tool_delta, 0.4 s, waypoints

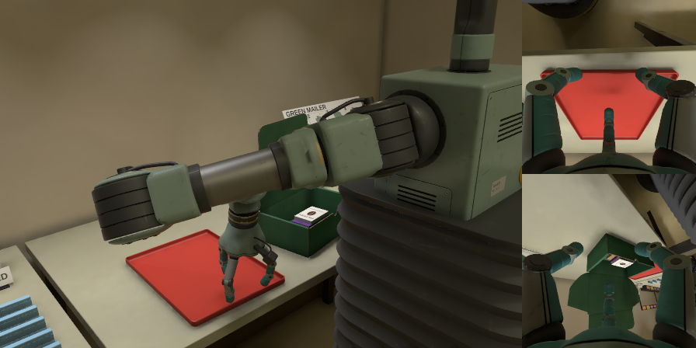R 370 417 1202, -48 88 -2, -52 -30 -80, 84, tips 0 -50 147, 43 25 146, -43 25 147. L -58 534 827, -8 99 11, -37 7 -93, 86, tips 0 51 147, 44 -26 147, -44 -25 147. Base. Camera 1367, -1 33 94, 100 3 0

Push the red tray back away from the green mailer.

R500499500500500500501t500500500i500500500m500500500 L501500513500500499499t500500500i500500500m500500500 B500500500
